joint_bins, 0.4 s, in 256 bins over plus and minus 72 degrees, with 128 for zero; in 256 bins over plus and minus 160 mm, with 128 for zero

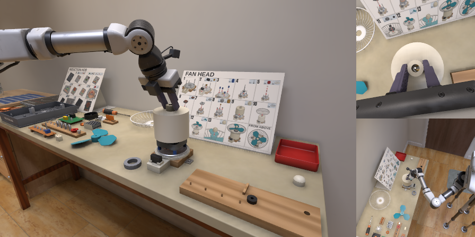R joints -61 93 86 115 111 75 -58, 796 23 987, 51 0 -86, 1 -100 0, 31. Torso joints 663. Base. Camera 314 -320 1140, 79 52 -32, 54 -84 -3

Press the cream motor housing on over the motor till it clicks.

128 123 135 128 136 124 126 0 128 128 128 128
